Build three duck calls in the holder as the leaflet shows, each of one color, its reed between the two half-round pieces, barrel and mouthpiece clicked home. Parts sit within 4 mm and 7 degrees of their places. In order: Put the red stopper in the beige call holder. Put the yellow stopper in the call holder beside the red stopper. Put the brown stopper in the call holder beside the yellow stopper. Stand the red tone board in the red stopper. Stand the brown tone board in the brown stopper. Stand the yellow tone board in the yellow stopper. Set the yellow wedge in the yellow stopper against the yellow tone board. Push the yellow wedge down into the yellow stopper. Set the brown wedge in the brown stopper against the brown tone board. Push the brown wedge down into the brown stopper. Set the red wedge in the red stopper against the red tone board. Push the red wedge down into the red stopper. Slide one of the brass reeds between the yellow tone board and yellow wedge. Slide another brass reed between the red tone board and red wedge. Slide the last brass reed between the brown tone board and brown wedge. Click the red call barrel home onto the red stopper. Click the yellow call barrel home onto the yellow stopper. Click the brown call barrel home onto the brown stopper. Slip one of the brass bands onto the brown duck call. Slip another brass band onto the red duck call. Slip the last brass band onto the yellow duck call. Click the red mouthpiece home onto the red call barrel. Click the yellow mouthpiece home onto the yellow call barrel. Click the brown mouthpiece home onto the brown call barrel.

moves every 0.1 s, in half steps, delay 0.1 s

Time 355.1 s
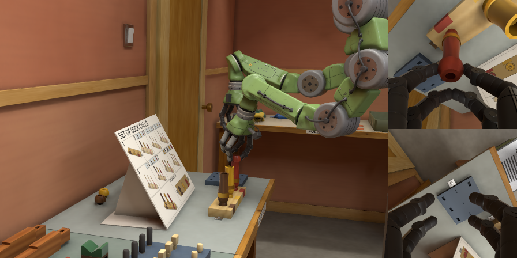C509 R540576712500600500570500429047t518469647i518531647m482531646r482469647e606529674 L533589647478593531418499443027t519519647i518476647m482495642r482505641e598547572

hold
L500498500t500470485m500523485
L497488500
L499488502
hold
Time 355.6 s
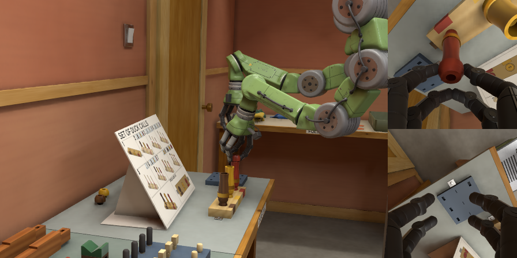C509 R540576712500600500570500429047t518469647i518531647m482531646r482469647e606529674 L533589647478593531418499443027t519519647i518477646m482495642r482505641e598547572

hold
hold
hold
L501492498502500501500t500472486i500540480m500522487r500478487
L501486498t500475489i500536484m500518490r500482490
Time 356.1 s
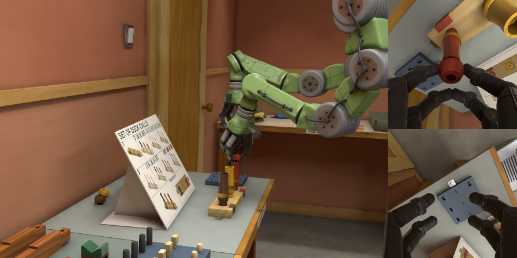C509 R541576712500600500570500429047t518469647i518531647m482531646r482469647e606529674 L533588647478593531418499443027t519519647i518477646m482495642r482505641e597547572

Lt500476490i500534486m500516492r500484492
Lt499478491i500532487m500514493r500486493
Lt499479491i500530487m500513493r500487493
Lt500480492i500530488m500512494r500488494
Li500528489m500511494r500489494
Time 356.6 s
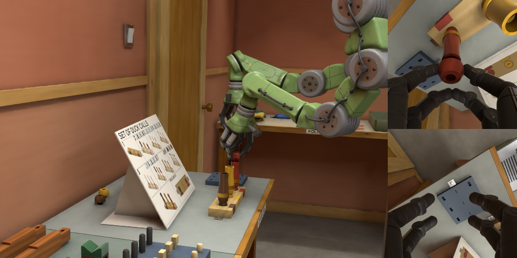C509 R540576712500600500570500429047t518469647i518531647m482531646r482469647e606529674 L533587647477592531418499443027t518519647i518476647m482495642r482506642e598547572

L501508498r500489495
L501518498498500499500t500481493m500510495r500490495
Li500527490
L502504497
L502500497
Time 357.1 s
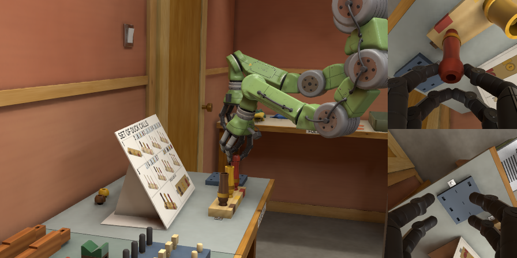C509 R540576712500600500570500429047t518469647i518531647m482531646r482469647e606529674 L533589647478593530418499443027t519520647i518476647m482495642r482506642e597547572

hold
hold
hold
L501492498501500498500t500486495i500521494m500507497r500493497
L501484498t500495499i500507499m500503499r500497499
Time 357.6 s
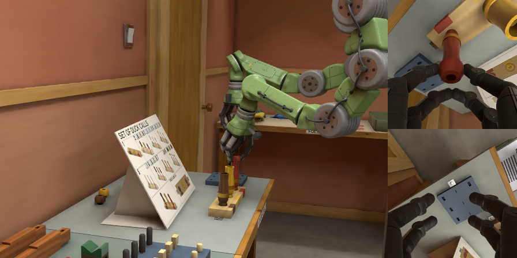C509 R540576712500600500570500429047t518469647i518531647m482531646r482469647e606529674 L533589647478593530418499443027t519520647i518476647m482495642r482506642e598547572

L502470501t500501500i500499500m500499500r500501500
L504464501t500501500m500499500r500501500
L504472501t500502500i500499500m500498500r500502500
Lt500502500i500498500m500498500r500502500
Lt500505499i500495499m500492501r500508501
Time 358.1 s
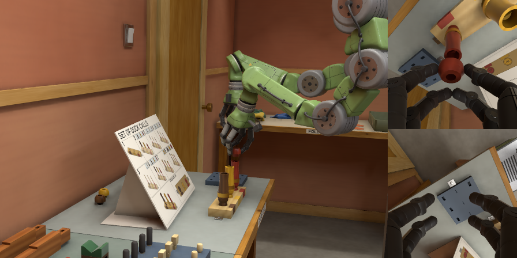C509 R540576712500600500570500429047t518469647i518531647m482531646r482469647e606529674 L534583648479593531418500443033t519522648i518474647m482492643r482508643e597546573

Lt500507499i500492500m500484503r500516503
Lt500505499i500494500m500483503r500516503
Li500498500r500513503
L501498498i500502500m500492501
Li500504500r500504501
